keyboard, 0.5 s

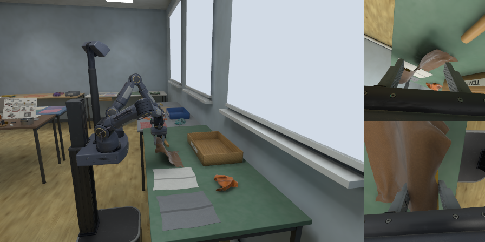R -167 562 1527, 0 100 0, -96 0 -27, 48. L -202 548 1774, 13 73 -67, 85 27 45, 70. Base. Camera 688, 0 25 97, 100 0 0

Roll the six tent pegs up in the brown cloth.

R> d5 r25 s7 q7 x5 L> d11 r7 w2 k4 q14 j13 z2
